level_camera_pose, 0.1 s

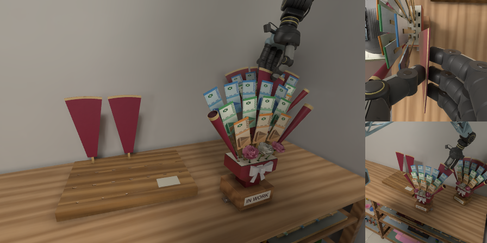R 333 71 747, -27 92 -27, -34 17 93, 0, tips 0 -11 175, 30 8 178, 0 8 178, -30 9 177. Base. Camera 490, 1 33 94, 100 -3 0
R583518437473592473466517593000t500500500i500500500m500500500r500500500 B500500500

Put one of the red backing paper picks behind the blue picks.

R583519436473593474466517593000t500513493i500494498m500491496r500494497
